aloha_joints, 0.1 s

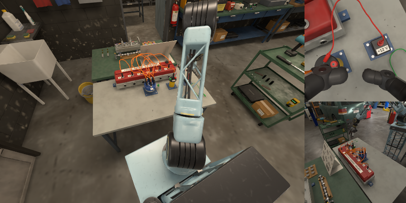R joints 32 45 -16 95 50 26 43, 686 -529 226, 38 -14 -91, -58 -80 -12, 21, tips 0 -24 158, 30 125 157, 0 21 160, -30 123 158. Torso joints 632. Base. Camera 6 170 974, 53 -27 -81, -45 -89 0
[0.562, 0.792, -0.275, 1.655, 0.870, 0.451, 0.759, 0.14, 0.000, -0.024, 0.158, 0.030, 0.125, 0.157, 0.000, 0.021, 0.160, -0.030, 0.123, 0.158, 0.632, 0.000, 0.000, 0.000]

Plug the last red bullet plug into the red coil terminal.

[0.395, 0.859, -0.452, 1.571, 0.673, 0.547, 1.129, 0.14, 0.000, -0.023, 0.158, 0.030, 0.125, 0.157, 0.000, 0.021, 0.160, -0.030, 0.125, 0.157, 0.633, 0.000, 0.000, 0.000]
